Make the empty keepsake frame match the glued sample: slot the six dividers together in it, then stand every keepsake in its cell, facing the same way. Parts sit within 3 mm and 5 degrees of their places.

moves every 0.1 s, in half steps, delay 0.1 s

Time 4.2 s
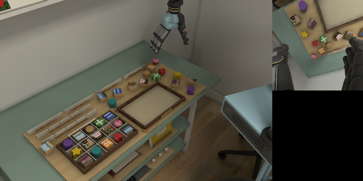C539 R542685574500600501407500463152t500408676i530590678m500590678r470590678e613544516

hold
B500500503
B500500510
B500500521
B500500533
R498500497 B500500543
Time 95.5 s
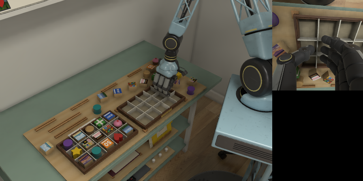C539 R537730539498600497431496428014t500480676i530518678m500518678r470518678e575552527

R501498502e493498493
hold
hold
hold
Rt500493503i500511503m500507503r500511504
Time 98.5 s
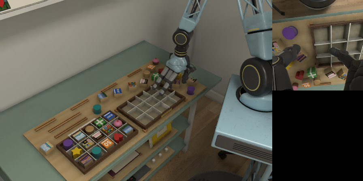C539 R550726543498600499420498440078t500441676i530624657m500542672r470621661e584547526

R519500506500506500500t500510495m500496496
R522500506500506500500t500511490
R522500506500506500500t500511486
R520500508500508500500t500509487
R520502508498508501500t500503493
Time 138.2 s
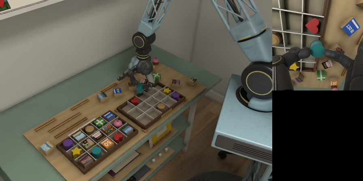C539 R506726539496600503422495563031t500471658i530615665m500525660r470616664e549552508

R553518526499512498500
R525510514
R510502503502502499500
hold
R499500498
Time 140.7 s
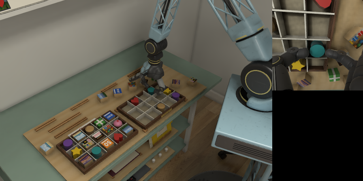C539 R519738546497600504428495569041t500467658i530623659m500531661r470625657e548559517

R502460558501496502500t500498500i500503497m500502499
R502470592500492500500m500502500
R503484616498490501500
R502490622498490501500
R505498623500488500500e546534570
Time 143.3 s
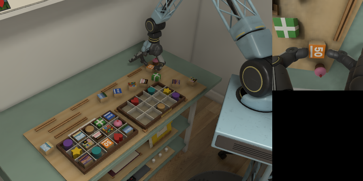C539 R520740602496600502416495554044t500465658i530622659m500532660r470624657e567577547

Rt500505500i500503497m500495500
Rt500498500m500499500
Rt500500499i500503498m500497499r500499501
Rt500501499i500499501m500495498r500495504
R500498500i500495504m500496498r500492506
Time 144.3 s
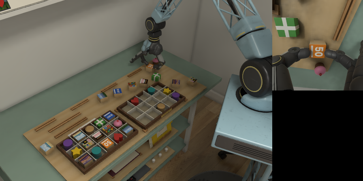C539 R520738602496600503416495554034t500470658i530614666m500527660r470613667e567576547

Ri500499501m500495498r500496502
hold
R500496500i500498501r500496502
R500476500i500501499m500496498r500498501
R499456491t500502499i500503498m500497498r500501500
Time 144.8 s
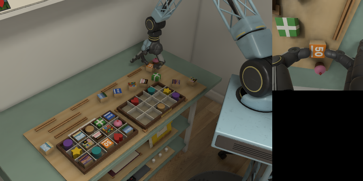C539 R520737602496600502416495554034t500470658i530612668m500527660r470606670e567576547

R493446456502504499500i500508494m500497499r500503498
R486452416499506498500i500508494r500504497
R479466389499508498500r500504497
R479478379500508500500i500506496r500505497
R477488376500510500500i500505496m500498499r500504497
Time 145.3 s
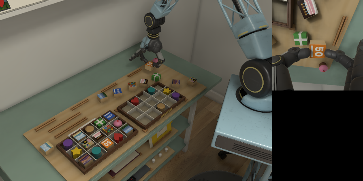C539 R518727588496600503418495557034t500470658i530613667m500527660r470609668e566564536

R478494373499510498500r500503498
R479500375499510498500t500501500r500503498
R479504375499508498500i500499500
R479510379499508498500i500499500
R480516386499508498500i500498501
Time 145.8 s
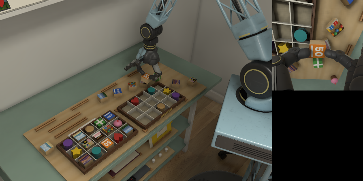C539 R512726556496600504423495564034t500470658i530617663m500527660r470615665e555554517

R484518410499508498500t500502499
R490516438499506498500
R497512468498504501500
hold
hold
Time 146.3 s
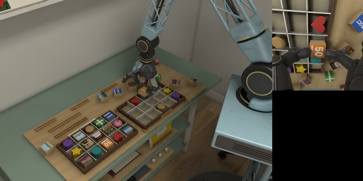C539 R509730535497600503427495569034t500470658i530616664m500527660r470615665e546553506

hold
R500508500
R499520498
R499532498
R500536500
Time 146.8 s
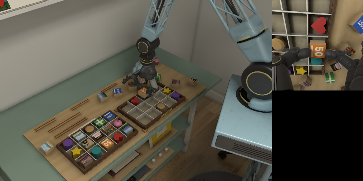C539 R509731535497600503427495569034t500470658i530616664m500527660r470615665e545555508

R500528500
R500520500t500501500r500501500
Rm500499500r500501500
Rt500499500m500501500r500499500
Rr500500499
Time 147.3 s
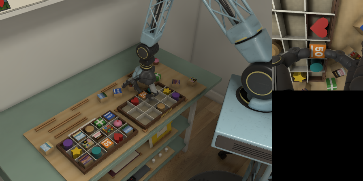C539 R508738535497600503427496569034t500470658i530615664m500527660r470617664e541560510

Rt500498500m500502500r500500499
Rt500497500i500504497m500503500r500504497
Ri500506495r500506495
Ri500507494r500507495
Ri500506496r500506495
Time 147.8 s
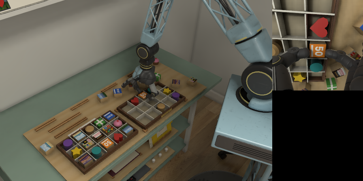C539 R508738535496600503427495569039t500468658i530618662m500530660r470618662e541559510

Ri500504497
hold
Rr500501499
Rr500501499
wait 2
R500488500
R501474504500502500500t500499500m500501500
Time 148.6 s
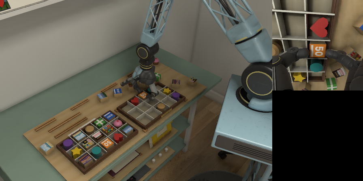C539 R508738535496600503427495569040t500467658i530625657m500530660r470624657e541559510

R500466524500516500500t500498500m500503500
R502468548500534500500
R502478565500550500500
R503486569500560500500
R503494572500564500500
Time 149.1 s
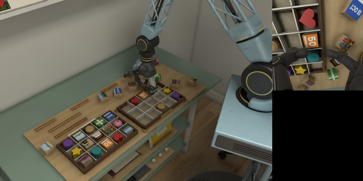C539 R509731543497600504444495582044t500465658i530625657m500533660r470624657e545556509

R501500573502564499500
R502508570502564499500
R502512565500562500500
R503514552500554500500
R503514535502542499500
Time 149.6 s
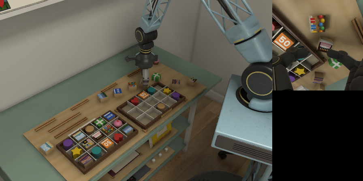C539 R509732561500600504498496600045t500465658i530625657m500533661r470625657e541561512

R500508517503524500500e488512504
R499504506e499504506
hold
hold
R497512500
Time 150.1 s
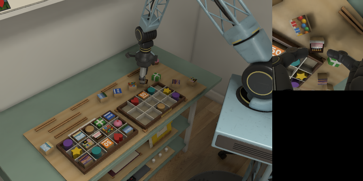C539 R510734566500600504518496598045t500465658i530625657m500533661r470625657e538564513

R500524503
R500532503
R500528500
R502516499
hold
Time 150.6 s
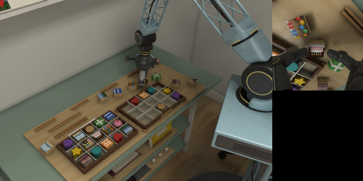C539 R509739566501600505518495598045t500465658i530625657m500533661r470625657e536568516

hold
Rt500504500m500498500
Rt500507500m500494500
Rm500491500
Rt500505500m500495500
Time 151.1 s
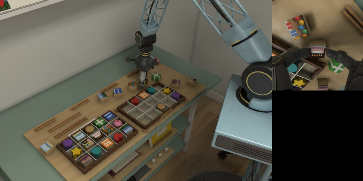C539 R510740566500600505518495598038t500469658i530625657m500530660r470625657e536568516

Rt500499500m500499499
Rt500500499i500497502m500496498r500497503
Rt500501499i500493506m500495498r500494505
R500498500t500502499i500493506r500493506
R499496498t500503499i500492506r500492506
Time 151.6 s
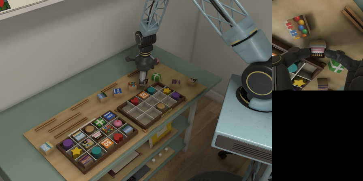C539 R510740566500600505518495598034t500470658i530620660m500527660r470621660e536568516

R500492500i500492506r500492506
R500488500i500492506r500492506
Ri500492505r500492505
Ri500493505m500496499r500492505
R500500500i500495503r500493504
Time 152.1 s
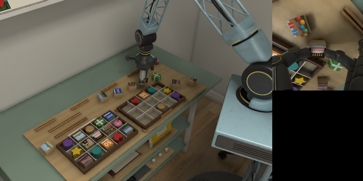C539 R509738566500600505518495598034t500470658i530608669m500527660r470609669e537567515

Rt500503499i500495503r500495503
R500498500i500498501
R500490500t500502499r500500501
R500482500i500503498m500497499r500503499
R500470497i500504497r500505497
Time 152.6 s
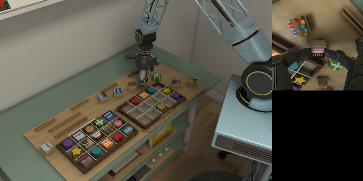C539 R509737566500600505518495598034t500470658i530604672m500527660r470605672e537566515

R503464493499496498500i500506496r500505497
R504462485499480498500i500505497r500505496
R507468473500460500500i500505497m500498499r500505497
R509476461500442500500i500504498r500504497
R510482459500430500500i500503498
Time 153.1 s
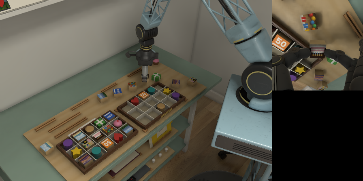C539 R510728562500600505499495600034t500470658i530611667m500527660r470612667e542560511

R508486457499426498500t500501500r500502498
R511490457499424498500i500501499
R510492456497424500500
R512496455497424500500i500502499r500501499
R512496455498426501500
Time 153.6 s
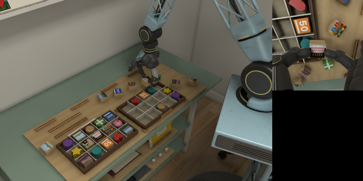C539 R513725551498600504436496577034t500470658i530614665m500527660r470614665e551553512

R509498454498426501500
R512500455498424501500i500502498r500501500
R511502457499424498500i500503497
R510502456500426500500
R510504453498426501500i500499501
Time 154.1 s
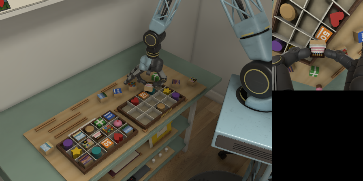C539 R516725539496600502402496518034t500470658i530618663m500527660r470616664e558550515

R512506455497424500500
R511508457499424498500
R510512459500426500500i500499500r500501499
R508514460498428501500
R507514473497436500500
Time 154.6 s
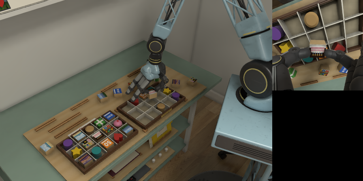C539 R518728528496600499413496452034t500470658i530616664m500527660r470616664e562551518

R506512481497450500500
R502508489500472500500
R502502496500490500500
hold
hold
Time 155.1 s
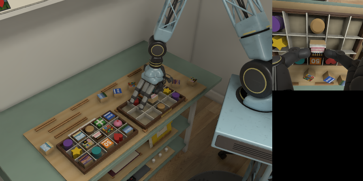C539 R519730524497600497432496427034t500470658i530616663m500527660r470617664e562553521

R501510502
R501520502501502502500
R501530502
R501534502
R501530502
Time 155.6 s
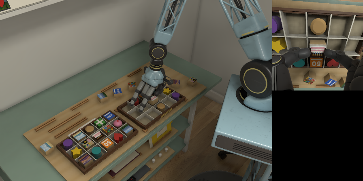C539 R519734525497600497431496428034t500470658i530616663m500527660r470617664e559555522

R500520500i500500501m500499500r500499500
Ri500500501r500499500
R500502500t500499500i500499500m500501500r500501500
hold
Rt500498500m500502500
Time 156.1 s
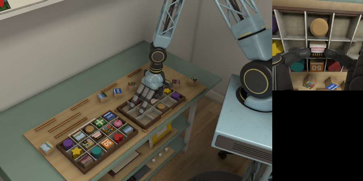C539 R519738525497600497431496428034t500470658i530615665m500528660r470618663e555558522

Rt500497500i500504497m500503500r500501499
Ri500506496r500505496
Ri500506496r500505496
Ri500505496r500505496
Rr500505496
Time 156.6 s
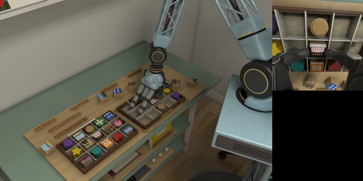C539 R519738525497600497431496428040t500467658i530622659m500530661r470620661e555558522

Ri500502498
Rr500503497
Ri500501499
hold
hold
R505484504
